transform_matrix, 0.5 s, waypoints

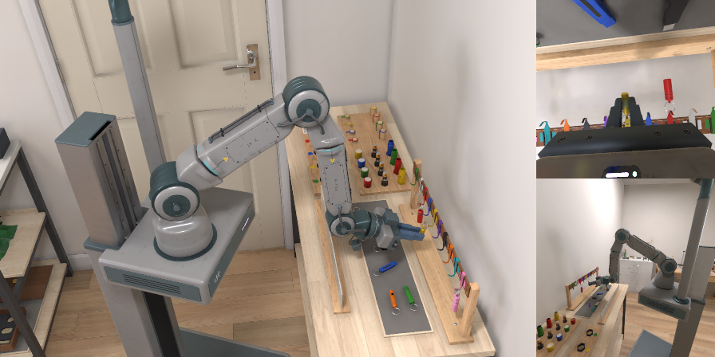R 625 238 110, 86 36 -35, -38 93 1, 12. Base. Camera 685 -926 1218, -30 73 -62, 94 32 -7
matrix: -0.330 -0.379 0.865 0.625 -0.120 0.925 0.359 0.238 -0.936 0.015 -0.351 0.110; gripper: 0.012
base: 0.000 0.000 0.000

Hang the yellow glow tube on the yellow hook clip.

matrix: -0.343 -0.379 0.860 0.638 -0.117 0.925 0.361 0.243 -0.932 0.023 -0.362 0.098; gripper: 0.000
